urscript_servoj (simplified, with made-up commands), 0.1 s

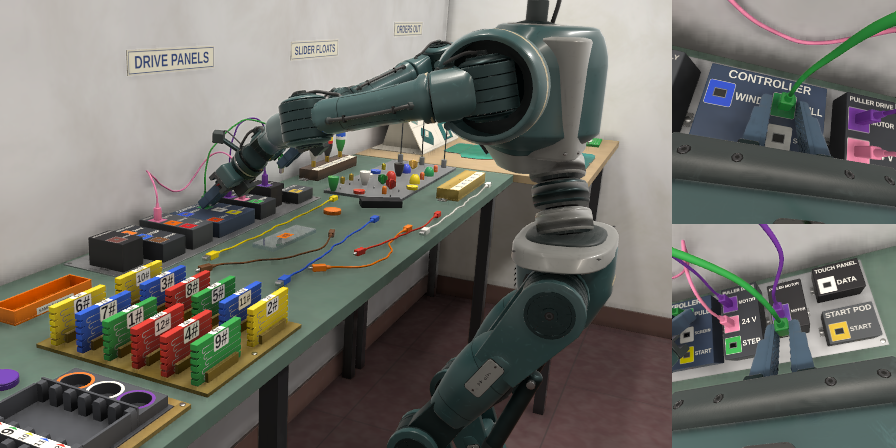R joints 90 34 -108 97 41 -59 84, 607 -138 920, 70 0 -71, 0 -100 0, 13. L joints 76 11 -99 60 38 -50 74, 692 53 853, 72 -1 -70, -1 -100 0, 28. Torso joints 390. Base. Camera -245 1430 1282, 40 -88 -28, -90 -42 4
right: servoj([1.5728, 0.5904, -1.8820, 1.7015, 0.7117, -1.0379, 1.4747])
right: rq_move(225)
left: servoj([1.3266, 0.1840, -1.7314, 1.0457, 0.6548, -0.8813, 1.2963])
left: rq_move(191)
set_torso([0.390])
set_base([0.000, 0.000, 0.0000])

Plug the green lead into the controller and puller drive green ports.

right: servoj([1.5723, 0.5901, -1.8821, 1.7019, 0.7106, -1.0381, 1.4756])
right: rq_move(255)
left: servoj([1.3509, 0.2378, -1.7221, 1.1796, 0.6381, -0.9532, 1.3353])
set_base([0.000, 0.000, -0.0004])
